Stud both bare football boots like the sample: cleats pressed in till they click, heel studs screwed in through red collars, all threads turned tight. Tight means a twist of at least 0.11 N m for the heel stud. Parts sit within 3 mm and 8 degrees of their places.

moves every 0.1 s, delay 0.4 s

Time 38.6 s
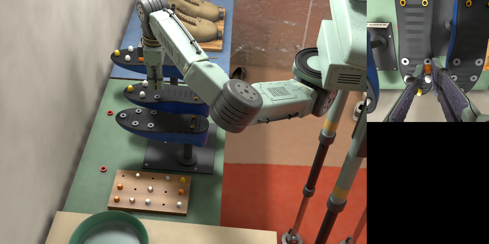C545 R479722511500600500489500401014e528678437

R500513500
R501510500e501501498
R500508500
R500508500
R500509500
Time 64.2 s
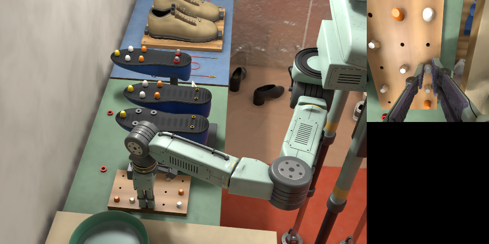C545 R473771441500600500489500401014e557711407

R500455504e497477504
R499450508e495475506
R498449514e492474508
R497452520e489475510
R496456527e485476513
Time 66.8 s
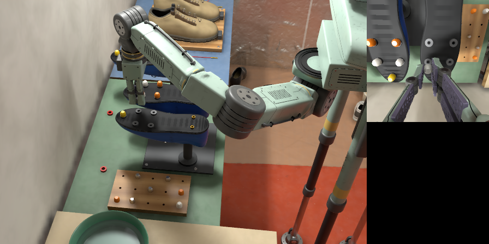C545 R466724496500600500489500401014e529681434

R500509500
R500510500e501502498
R500512500e501502498
R501515500
R501516500
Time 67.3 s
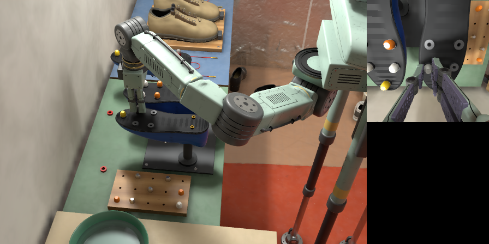C545 R466731496500600500489500401014e529685432

hold
hold
R500507500
R501500500
R501498500
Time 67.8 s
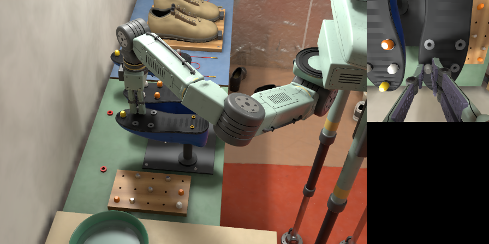C545 R466731496498600500489500401014e529684432

hold
hold
R501498500500501500513
hold
hold
hold
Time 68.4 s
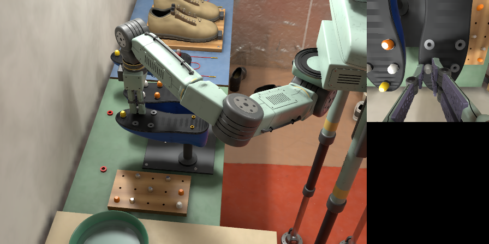C545 R466731496499600500489500401014e529685432

hold
hold
R500497500500500500503
R500492500
R501485499
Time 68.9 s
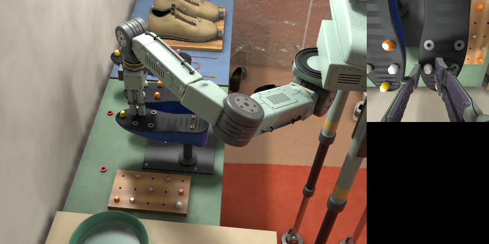C545 R466731496499600500488500401027e529685432

R503480495e505489501
R507481486e512490494
R513488474e520496484
R519497463e528502475
R523502456e534506471
R525505454e536508472
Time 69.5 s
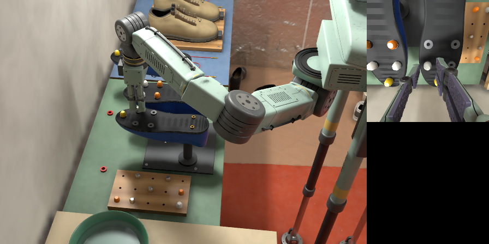C545 R466727495499600500488500401030e530682432

R525508454500500499500e538511473
R524512455e537513476
R524516455e538515477
R522520457e536517480
R521525460e534519483
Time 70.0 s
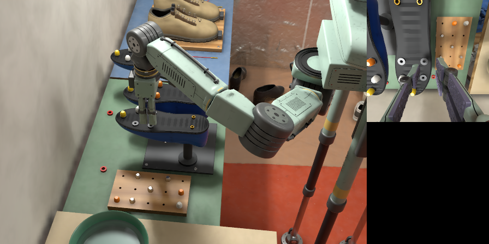C545 R477723476499600500488500401030e545683420

R519532464e533522485
R517538467e530524487
R514542473e524525490
R511546480e520525492
R508546487e515524494
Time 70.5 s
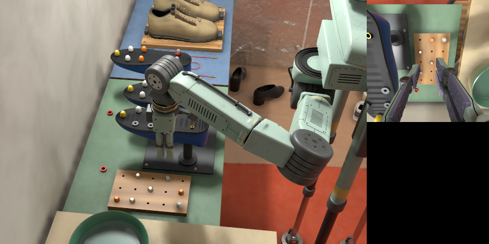C545 R487731455499600500488500401030e565692408

R505543492e510521496
R502534496
R501522498
R500511500
R500504500
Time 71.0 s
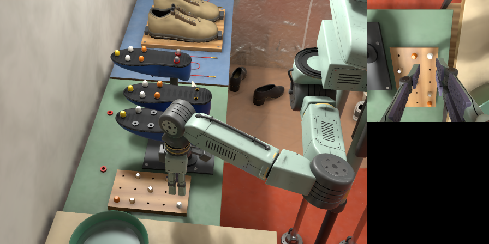C545 R495753440500600500488500401030e577705403

hold
hold
R500500500
R500501500
R500506500
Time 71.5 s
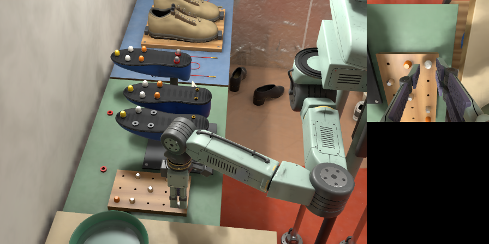C545 R496766439500600500488500401030e579710402

R500511500
R500512500
R500509500
R500506500
hold
hold
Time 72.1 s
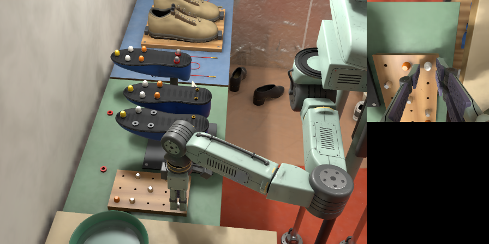C545 R496769439500600500488500401030e579712402

R500500500500500500470
hold
hold
hold
hold
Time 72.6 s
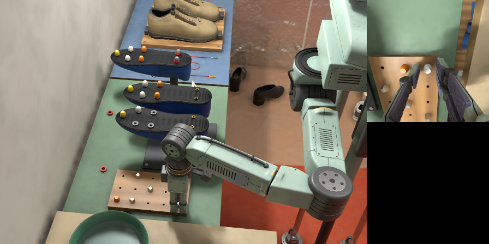C545 R496771439500600500488500401030e579713402

hold
hold
hold
hold
R500494500
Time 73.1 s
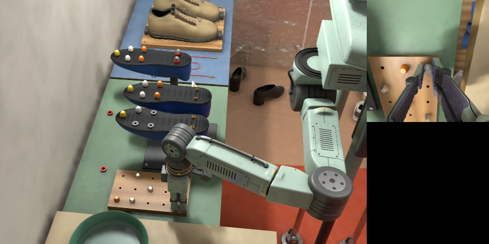C545 R496771439500600500488500401014e579713402

R500486500
R500472500e499484501
R499460501e497478502
R496450505e492472504
R493446510e486471506
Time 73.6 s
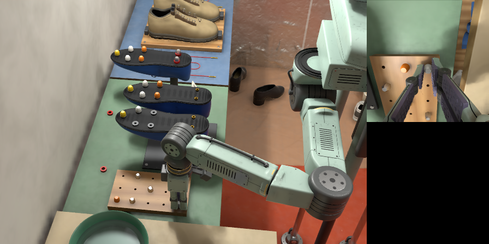C545 R496769439500600500488500401014e579713402

R489447516e480471508
R484450522e473471511
R479458528e468474513
R475462534e462475517
R472471539e460479520
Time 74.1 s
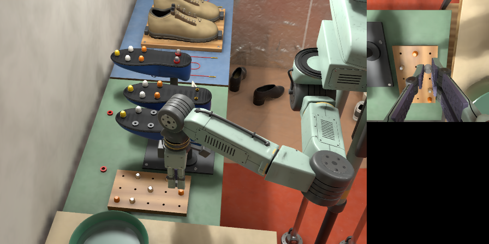C545 R494746442500600500488500401014e576701404

R469478542e458482523
R467484545e456485526
R467488545e457488528
R470494541e462492527
R474498536e469496524
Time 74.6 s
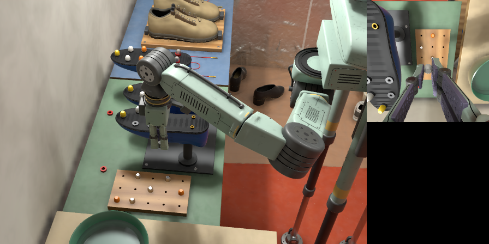C545 R482726459500600500488500401014e558688412

R481502526
R489505514
R496504505
hold
hold
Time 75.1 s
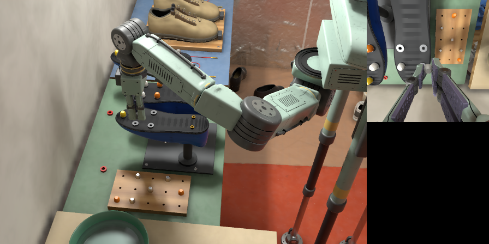C545 R466721480501600500488500401014e537682426

hold
R500509500
R500517500
R500518500
R500513500
R500509500
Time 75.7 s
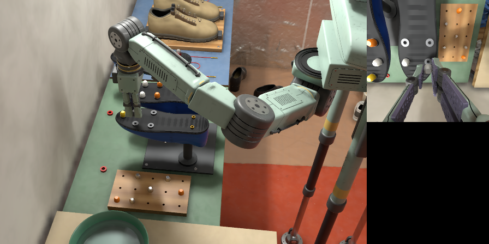C545 R465722483500600500488500401014e534682429

R500508500e501501499
R500509500e501500499
R500510500
R500513500
R500517500
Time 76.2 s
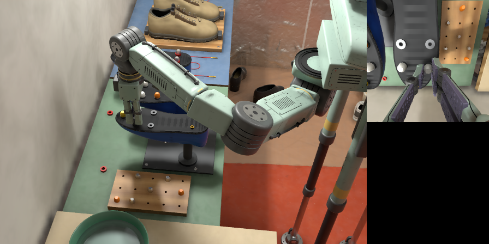C545 R465729483500600500488500401014e534686427

R500517500
hold
hold
R500508500
R500500500
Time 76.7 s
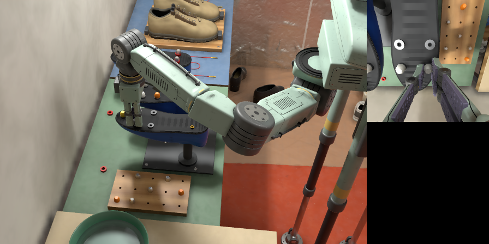C545 R465731483499600500488500401014e534686427

R500498501
hold
hold
R500497500500500500513
hold
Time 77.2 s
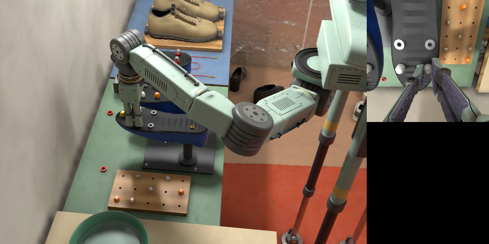C545 R464731483500600500488500401014e534687427

hold
hold
R500501500
hold
R500497500500500500503
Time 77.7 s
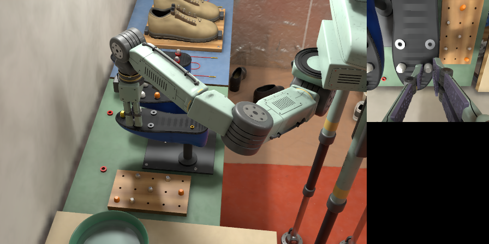C545 R465730483500600500488500401022e534686427

R500491500
R502485498
R506480494e508489499
R514482486e516490492
R524491476e527496482
R532502468e536504474
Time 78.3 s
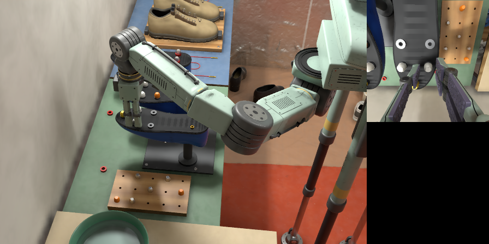C545 R464729483500600500488500401030e534686427

R537509464e542509471
R538516463e544514471
R536524465e543519474
R532533468e541521478
R528540472
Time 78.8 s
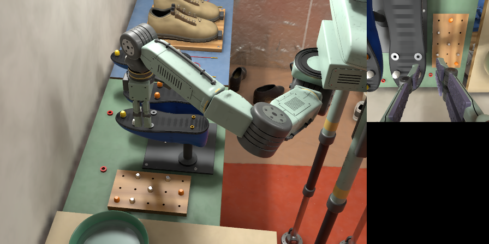C545 R474723473499600500488500401030e544683421

R522546478
R516552484e523530488
R511552489e516526492
R507547494e510521495
R504538497
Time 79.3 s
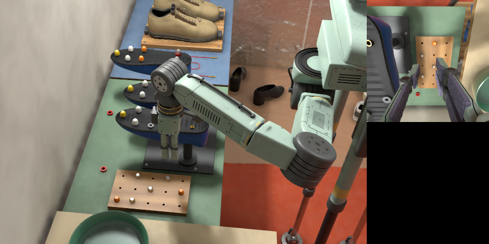C545 R492737455499600500488500401030e567693407

R502526499
R500514499
hold
hold
hold
